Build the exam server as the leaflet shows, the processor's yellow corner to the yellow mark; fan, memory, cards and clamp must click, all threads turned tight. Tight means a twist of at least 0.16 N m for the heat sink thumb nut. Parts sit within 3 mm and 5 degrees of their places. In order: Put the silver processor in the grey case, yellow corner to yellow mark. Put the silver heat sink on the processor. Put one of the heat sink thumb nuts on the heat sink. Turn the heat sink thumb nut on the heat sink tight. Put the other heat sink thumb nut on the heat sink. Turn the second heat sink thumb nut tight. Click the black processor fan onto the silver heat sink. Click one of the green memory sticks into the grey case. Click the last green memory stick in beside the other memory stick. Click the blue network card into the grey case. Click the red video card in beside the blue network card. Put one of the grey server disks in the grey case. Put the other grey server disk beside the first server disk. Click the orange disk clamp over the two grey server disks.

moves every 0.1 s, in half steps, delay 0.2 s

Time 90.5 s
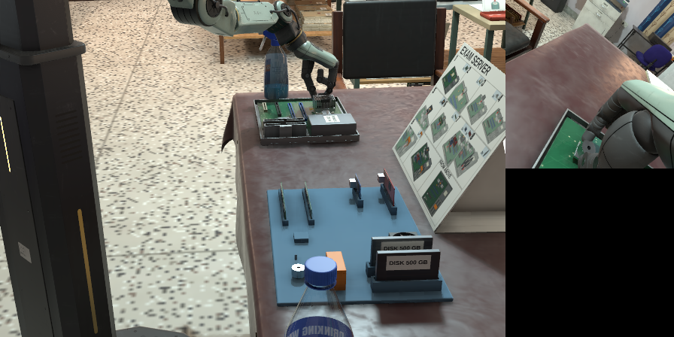C523 R545640719503600501600497504006t515538648i523571650m509554576r487552568e466561644

R499500497t500500499i499500500
Rt500499500i499500500
R499500497i499501500
Rt501500500
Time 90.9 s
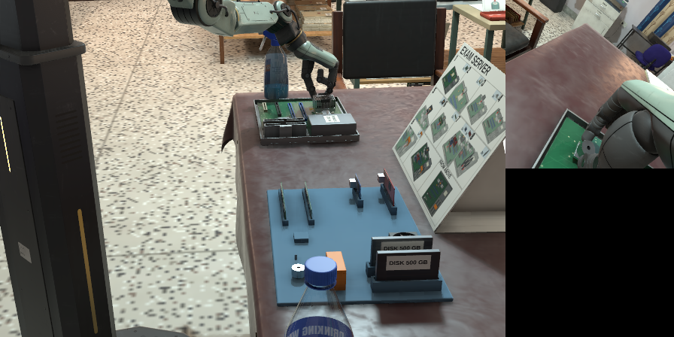C523 R545639719503600500600497504009t514536648i522573650m509554576r487552568e466561644

Rt500500499i500501499
R500500500500490500500t501496499i500504499m500500501r500499501
R500500500500474500500t503495500i499506499m500499506r500498505
R498498499500468500500t504497501i498505500m500498509r500497508
R500498500500468500500t503500501m499498509r500497508
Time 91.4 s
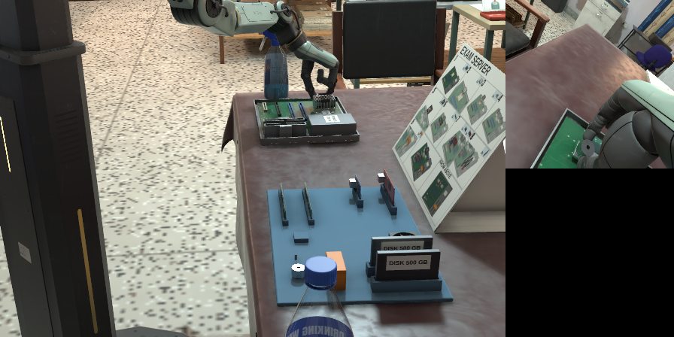C523 R545640719503600500600497510013t515533647i522576649m509554576r487551568e466563642

R500500500502468501500m499500507r500499506
R502500501502468501500m500499504r500500504
R501500498500468500500t501501500m500500503
R500500500500470500500
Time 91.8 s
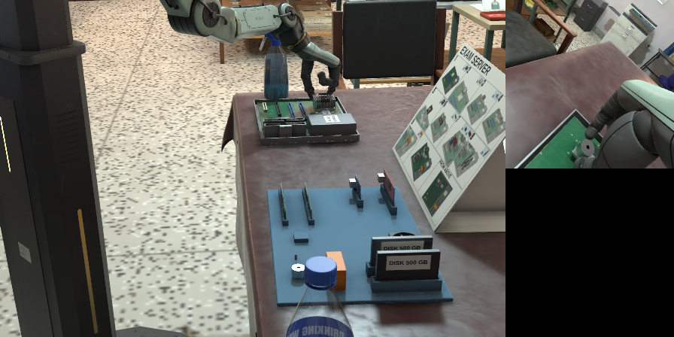C523 R545639719502600501594498534016t519532648i520580650m508552587r487548578e465566636

R500500500502470501500m500501501r500500501
R500500500502468501500m500501501
R500500500502468501500
R501500498502470501500
